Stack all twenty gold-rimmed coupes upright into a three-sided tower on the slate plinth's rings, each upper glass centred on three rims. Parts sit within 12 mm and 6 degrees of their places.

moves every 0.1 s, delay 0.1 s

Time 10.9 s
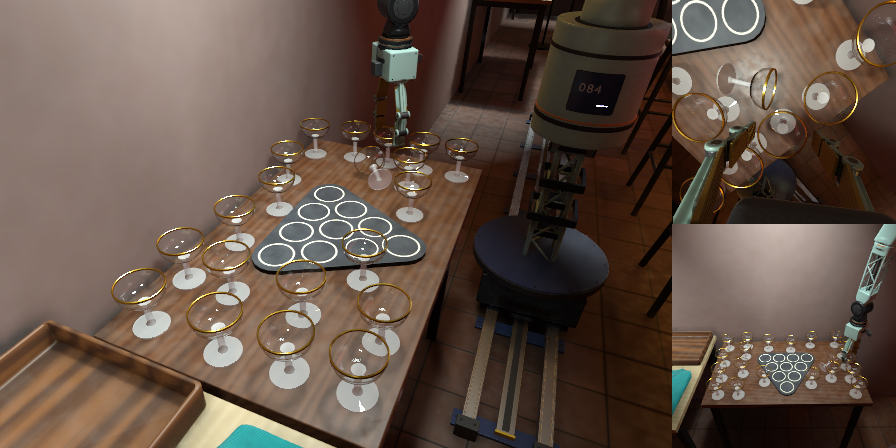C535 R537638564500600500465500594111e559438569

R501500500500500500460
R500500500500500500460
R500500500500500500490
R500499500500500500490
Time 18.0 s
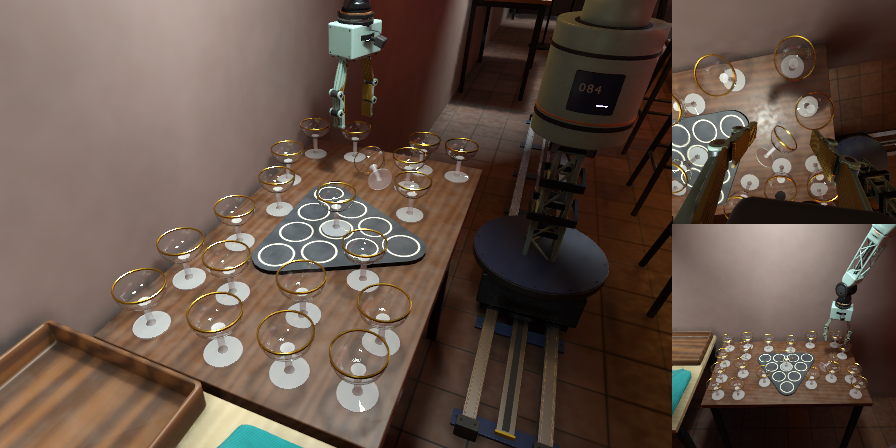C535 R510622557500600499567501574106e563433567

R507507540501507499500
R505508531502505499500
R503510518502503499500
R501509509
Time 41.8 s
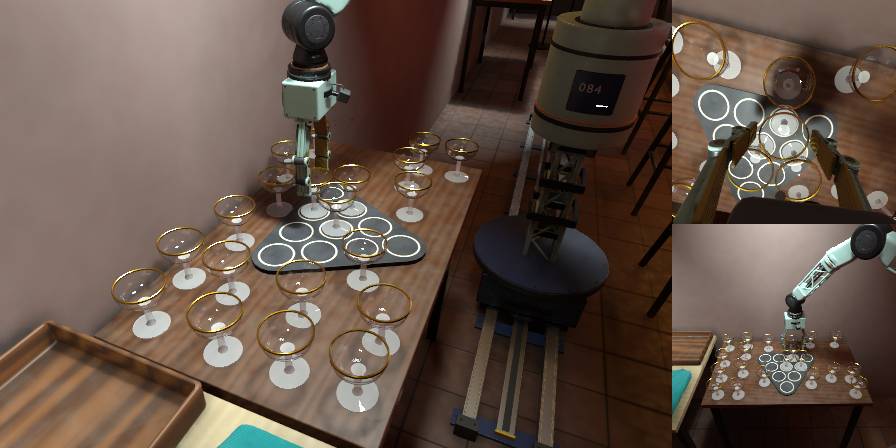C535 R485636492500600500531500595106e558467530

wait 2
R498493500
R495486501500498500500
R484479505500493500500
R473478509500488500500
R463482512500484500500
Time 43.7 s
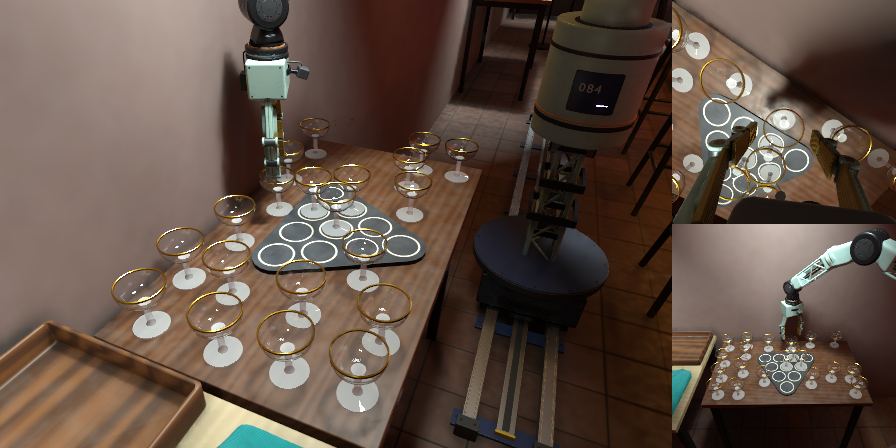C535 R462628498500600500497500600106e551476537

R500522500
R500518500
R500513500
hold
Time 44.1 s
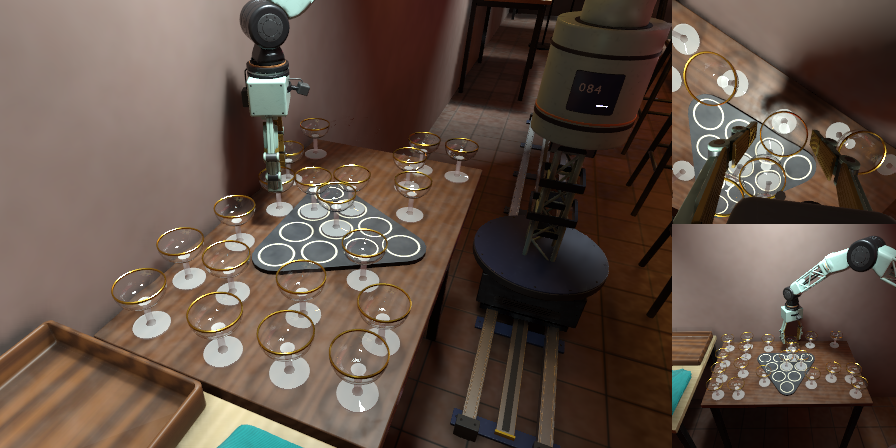C535 R462638498500600500497500600106e549482536

hold
hold
R500500500500500500460
R500500500500500500460
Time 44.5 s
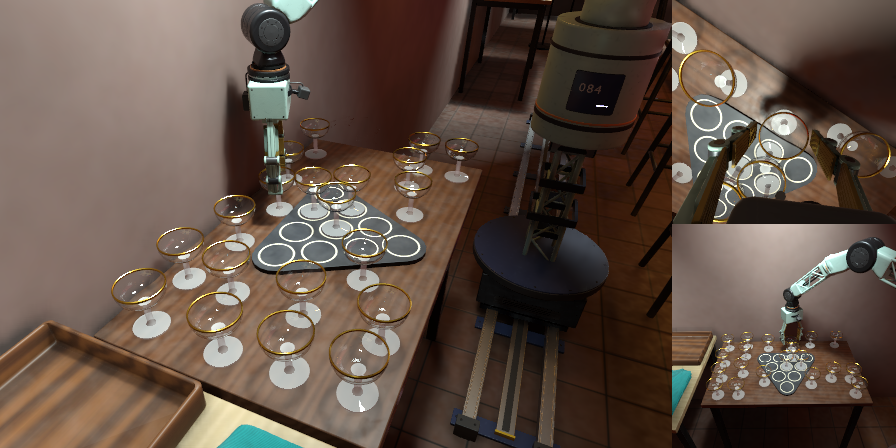C535 R462639498500600500497500600106e549483536

R500500500500500500460
R500500500500500500460
R500500500500500500460
R500500500500500500490
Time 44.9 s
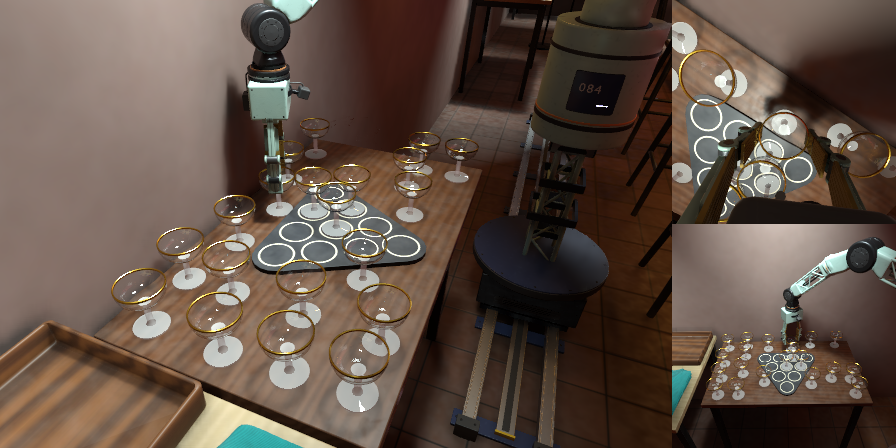C535 R462639498500600500497500600087e549483536

R500499500500500500490
R500494500500500500490
R500487500
R500473500
R500461500
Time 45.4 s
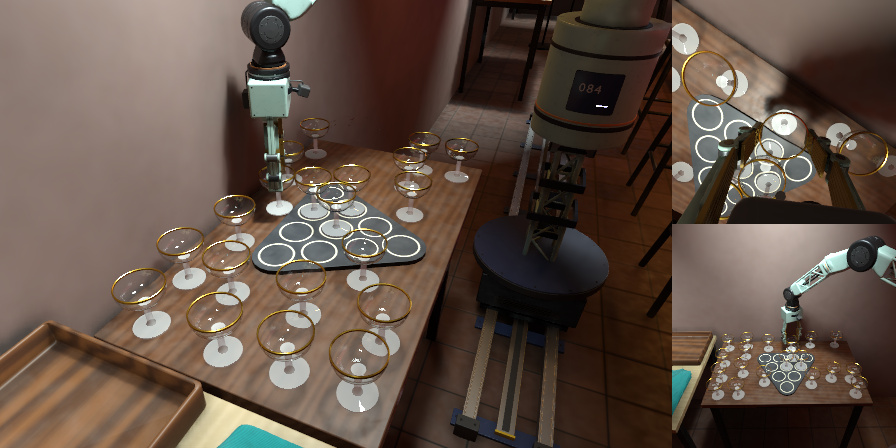C535 R462637498500600500497500600087e549481536

R500449500
R500443499
R501440497501499498500
R502444492501497498500
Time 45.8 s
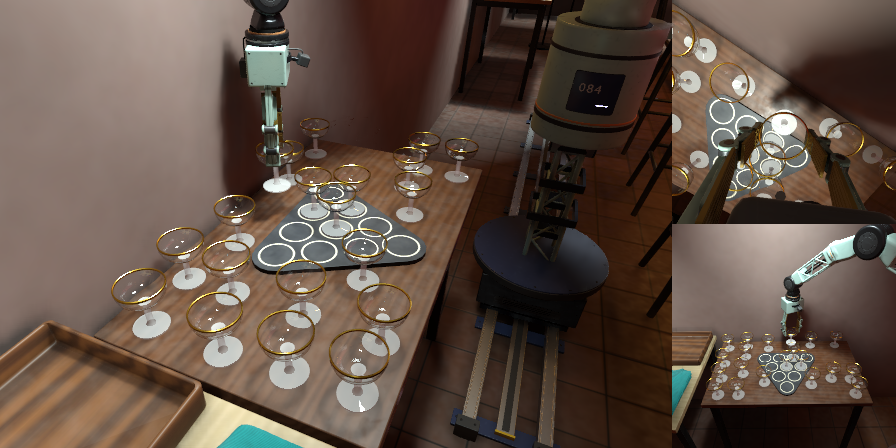C535 R462621498499600499497501600087e553467538

R504457481501492499500
R507472470501488499500
R510494459501484499500
R512510452500482500500
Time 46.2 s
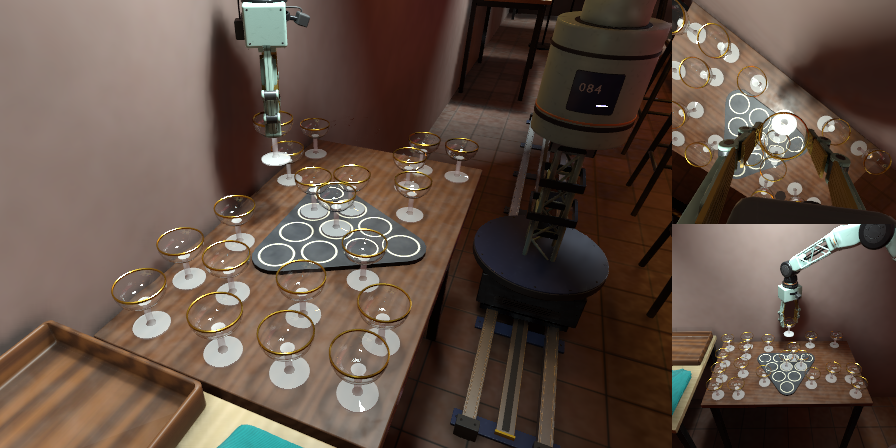C535 R463600493499600500489500599087e558459536

R512526450500481500500
R511534455499483500500
R508542466499487500500
R505546478498492501500
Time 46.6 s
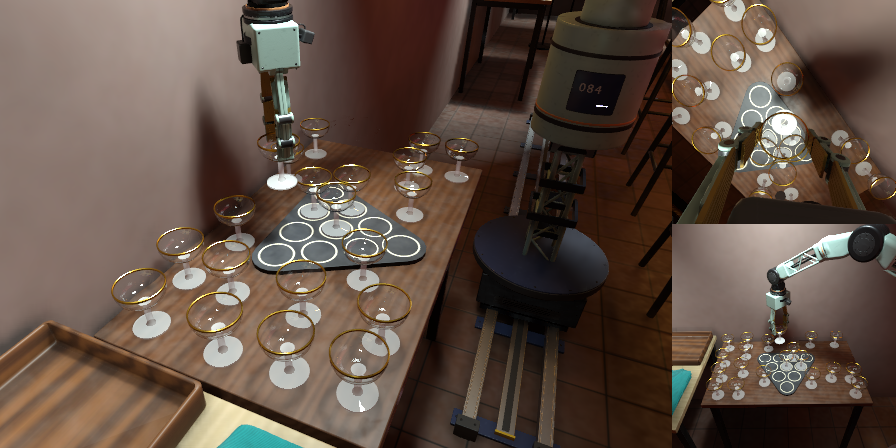C535 R469607472501600502462499592087e560470523

R502543490498496501500
R501535497
R500524501
R500514501
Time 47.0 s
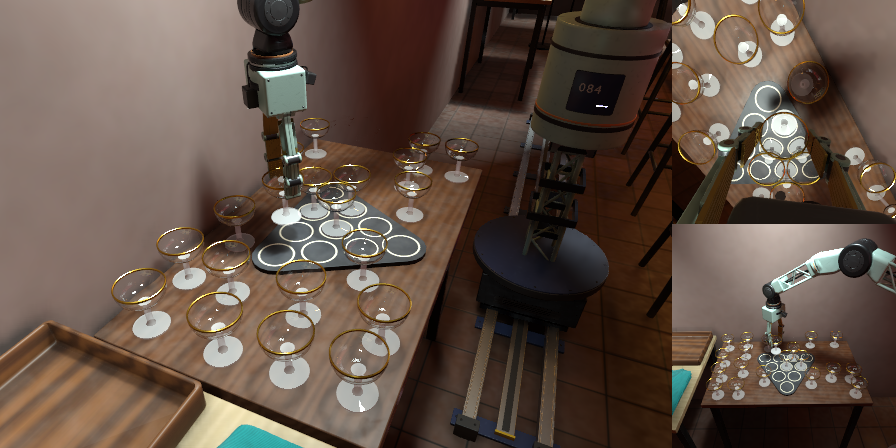C535 R470625466501600501455499589087e558482518

R500506501499500501500
R500502500
hold
hold
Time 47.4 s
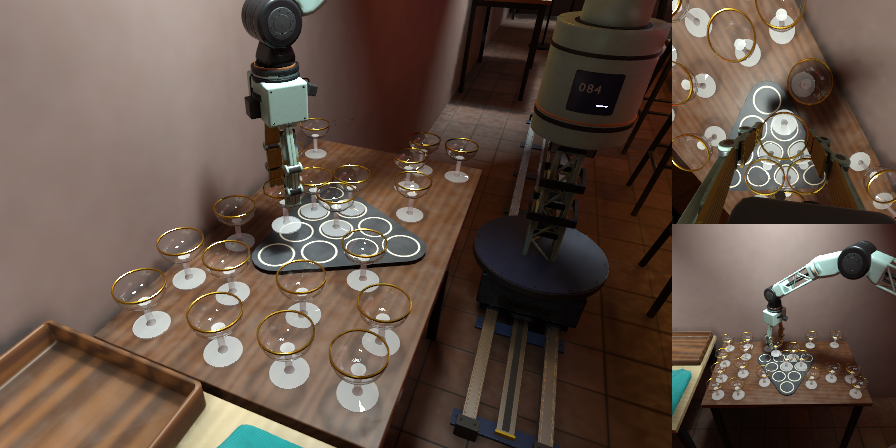C535 R470628466500600500455500589087e558483518

R504502502
R507505505
R510509507
R510511508
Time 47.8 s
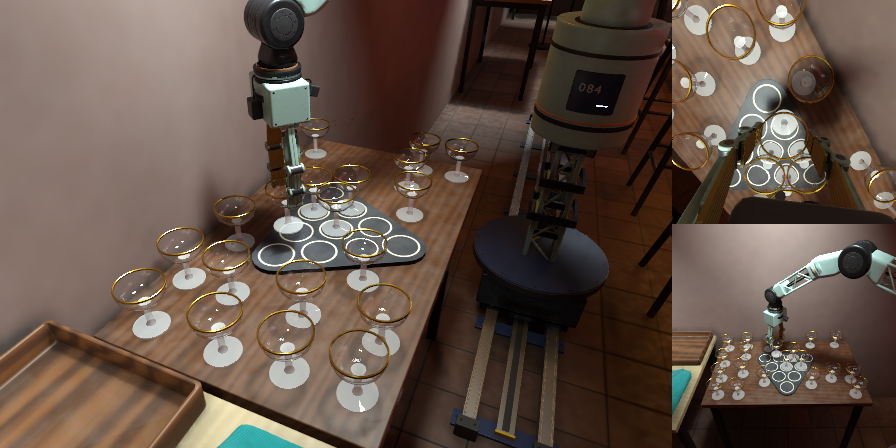C535 R472630467500600500455500589087e558482519

R509512507
R506511505
R503508502
R501505501
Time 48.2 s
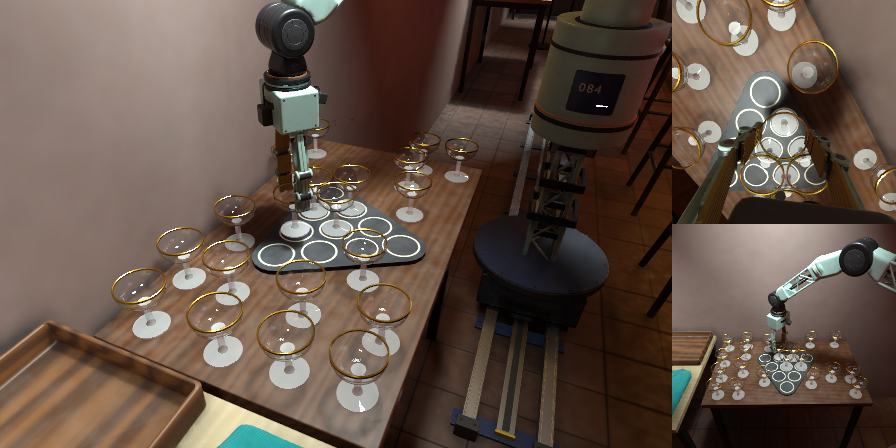C535 R475634470499600500455500589087e558481519

R500502500
R500501500500500500519
hold
hold
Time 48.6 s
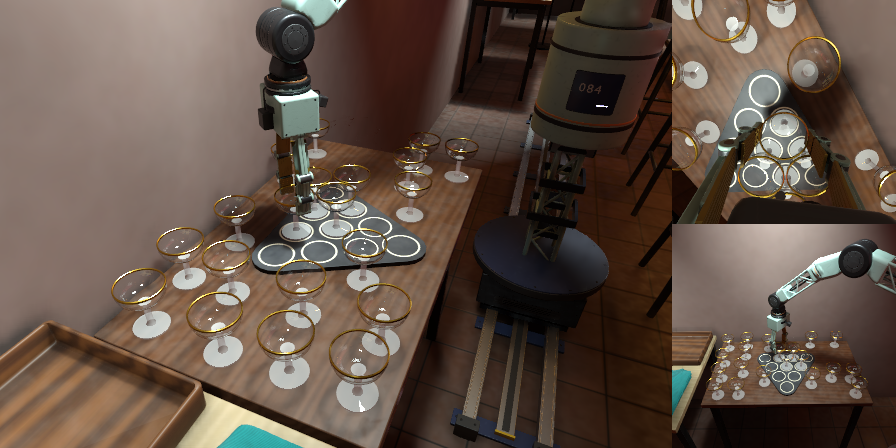C535 R475636470500600500455500589087e558482519

hold
hold
hold
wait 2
R500494500
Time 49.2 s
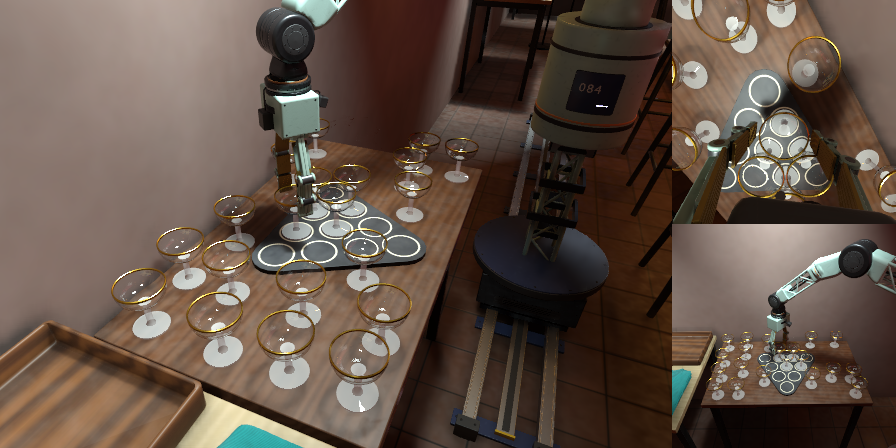C535 R475636470500600500455500589106e558482519

R501486500
R503474497500502500500
R507469493500505500500
R514472484500510500500
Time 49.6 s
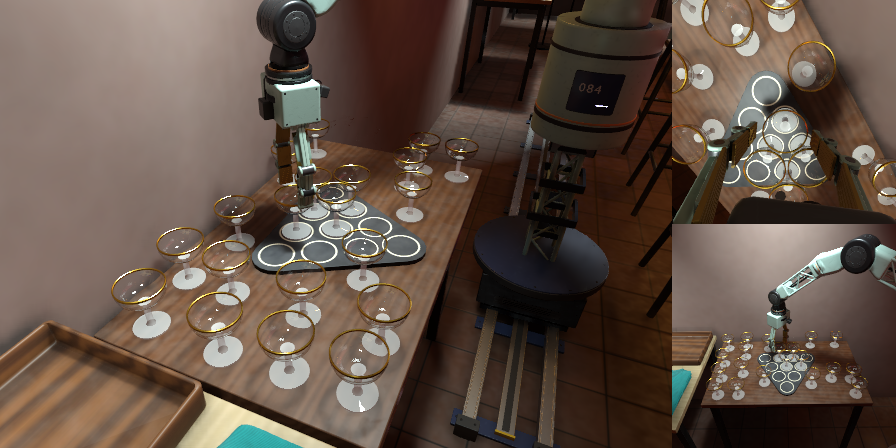C535 R476629470500600500457500590106e559477519

R522479476501514499500
R527488471501517499500
R527494470501518499500
R528498470500519499500
